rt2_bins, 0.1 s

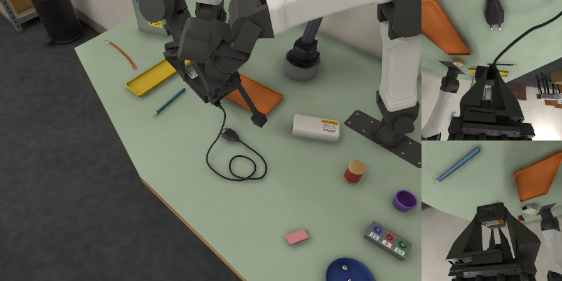R 297 -134 102, 9 54 -84, -98 19 2, 50. L 327 -23 106, -13 -55 -82, 98 -22 0, 17. Camera 699 357 643, -41 -45 -79, -71 71 -3

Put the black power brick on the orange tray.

0 128 128 128 128 128 128 120 128 128 128 128 128 128 230
